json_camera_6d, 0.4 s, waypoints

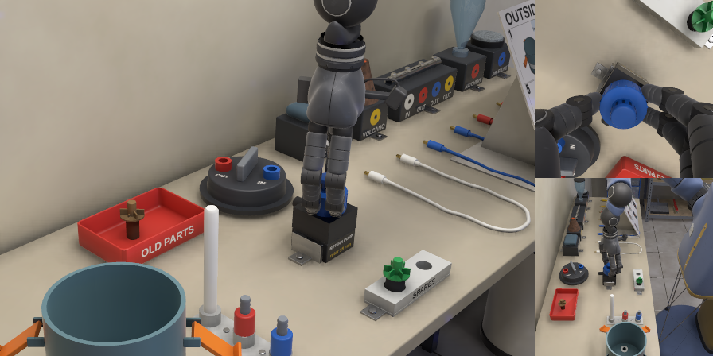R 81 17 1127, -4 89 45, -23 43 -87, 43, tips 0 -35 176, 15 29 177, -15 31 178. Camera 616, 4 -89 -46
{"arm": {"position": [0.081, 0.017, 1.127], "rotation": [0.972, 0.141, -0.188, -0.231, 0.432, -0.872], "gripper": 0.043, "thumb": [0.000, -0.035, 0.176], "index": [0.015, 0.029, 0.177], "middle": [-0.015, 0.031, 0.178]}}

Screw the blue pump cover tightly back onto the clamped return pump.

{"arm": {"position": [0.080, 0.011, 1.125], "rotation": [0.979, 0.131, -0.159, -0.201, 0.441, -0.874], "gripper": 0.048, "thumb": [0.000, -0.039, 0.176], "index": [0.015, 0.032, 0.177], "middle": [-0.015, 0.035, 0.178]}}
